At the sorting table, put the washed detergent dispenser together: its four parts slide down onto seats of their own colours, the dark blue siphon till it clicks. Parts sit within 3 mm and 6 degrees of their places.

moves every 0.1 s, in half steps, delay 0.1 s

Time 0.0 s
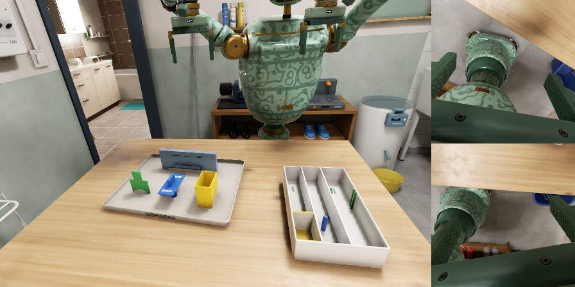C527 R479525452500600500401500484110e458473521 L584527455501600500401501484110e649477487

hold
R500500502 B502499503
B506497510
B510495520
L502500498 B515493529
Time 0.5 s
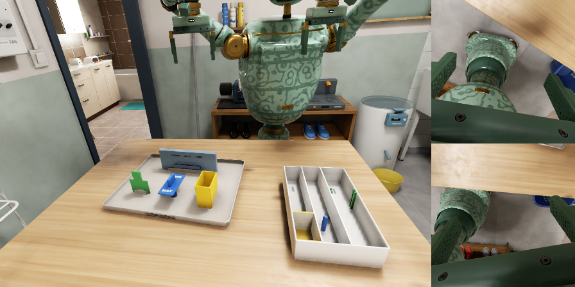C527 R480525448500600500402500482110e458473518 L586527454501600500402501482110e649477486

B520491537
B524490542
B525489546
B525489547
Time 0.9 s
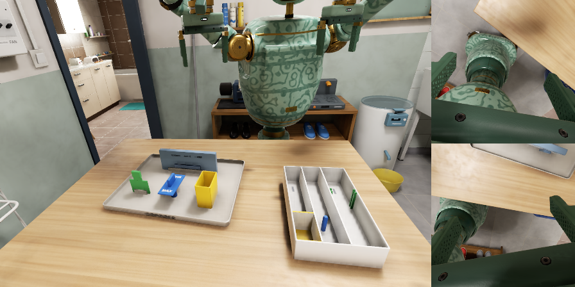C527 R491525429500600500404500471110e461473498 L596527446501600500404501471110e654477486

B525489545
B523490541
R500498500 B519491535
B515493527
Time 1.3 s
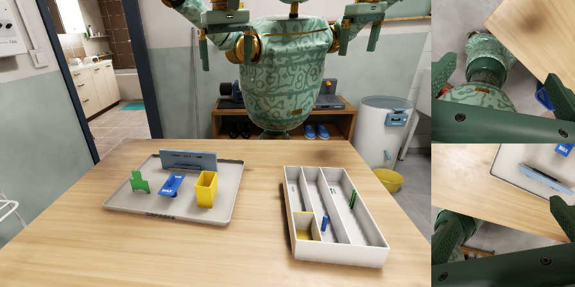C527 R506525408500600500409500459110e467473472 L607527439500600501409501459110e661477486

B510496517
B504498508
L499498504
hold
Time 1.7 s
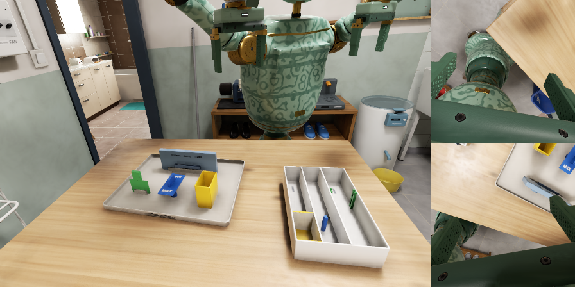C527 R512525401500600500411500455110e471473461 L612527437500600501411501455110e663477487

hold
hold
hold
hold
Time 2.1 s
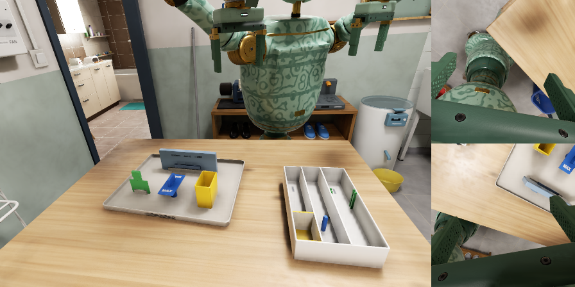C527 R512525401500600500411500455110e471473461 L611527437500600501411501455110e663477487

R484508499500494500496
R465520493500488500487
R443532487500482500500
R425540483500476500490
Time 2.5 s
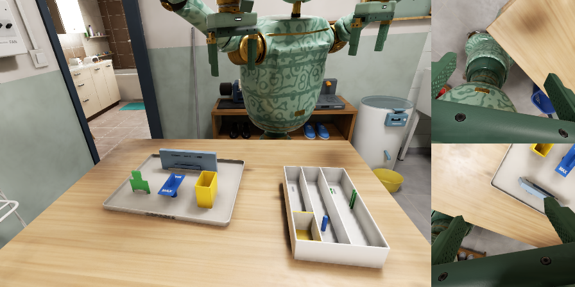C527 R507528400500600500414500450097e468476461 L611527437500600501411501455110e663477487

R414548481498472500500
R410550480498470500490
R408550478500470502500
R408552478500470502490
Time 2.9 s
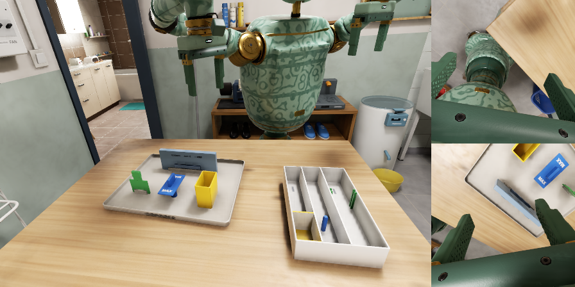C527 R488539396501600500426501433077e458492462 L611527437500600501411501455110e663477487

R408552480498470502500
R408552480499468504490
R408554480499470504500
R410556480500470502491
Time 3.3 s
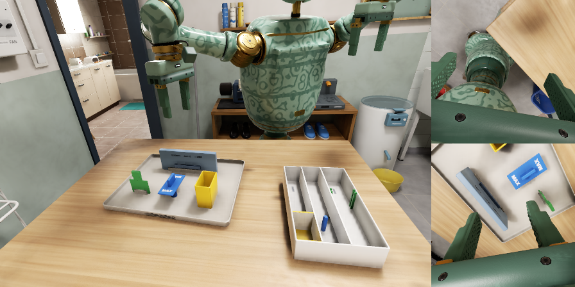C527 R468550392501600500444500417057e454503462 L611527437500600501411501455110e663477487

R410558480500470502500
R412560479498472502492
R416564483498474502500
R425564483498476502496
